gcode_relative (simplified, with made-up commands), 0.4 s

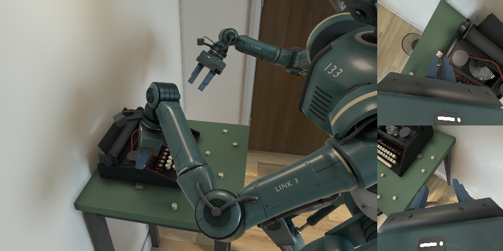R 492 -318 901, 49 48 -73, 70 -71 1, 60. L 553 137 900, 34 11 -93, 34 -94 1, 13. Base. Camera 282 700 1444, 19 -79 -58, -98 -22 -3

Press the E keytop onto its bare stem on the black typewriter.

T2 G91 G1 X-18.4 Y-51.4 Z3.9 A8.2 B-3.5 C32.9 S0.0
